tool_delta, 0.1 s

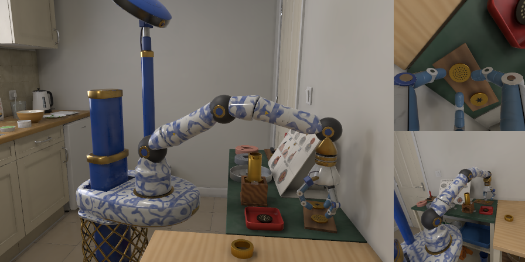R 383 423 864, 0 100 0, -17 0 98, 51, tips 0 -36 140, 28 16 135, -28 16 135. Base. Camera 468, 0 20 98, 100 0 0

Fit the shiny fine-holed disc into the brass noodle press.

R502499521500500500497t500502497i500500500m500500500
